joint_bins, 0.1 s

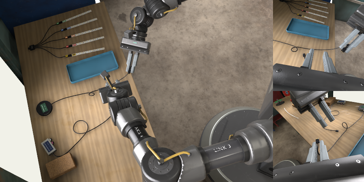R joints 87 -3 -105 46 -27 45 -113, 635 156 88, -13 82 -55, 99 16 0, 9. L joints 99 49 -114 95 -26 4 -87, 666 248 93, 50 -53 -68, -72 -69 0, 28. Torso joints 637. Camera 281 689 1145, 24 -38 -89, -89 -45 -5

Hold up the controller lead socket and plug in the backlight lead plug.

128 128 128 128 128 128 128 0 122 129 129 128 134 117 132 65 128
